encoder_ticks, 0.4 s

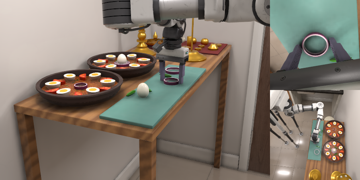R joints -31 88 103 121 -81 -81 -2, 594 -200 28, 0 1 -100, 100 1 0, 66. Torso joints 677. Base. Camera 75 839 411, 52 -78 -35, -84 -54 -2
1701,3048,3215,3424,1121,1130,2028,66,677,0,0,2048

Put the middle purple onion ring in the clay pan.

1700,3048,3215,3424,1122,1130,2028,62,677,0,0,2048
